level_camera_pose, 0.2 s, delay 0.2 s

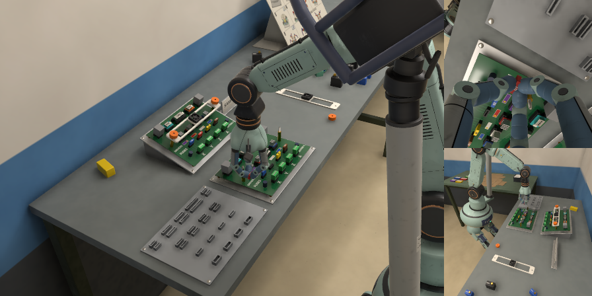R 28 750 922, -1 100 -2, -84 0 54, 0, tips 0 -10 145, 5 5 144, -4 5 144. Base. Camera 820, -3 59 81, 100 6 0
R507688481499600498416500554000t500500500i500500500m500500500 B500500500

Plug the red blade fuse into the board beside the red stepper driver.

R520689501500600499417501556045t500533474i466478461m535477460
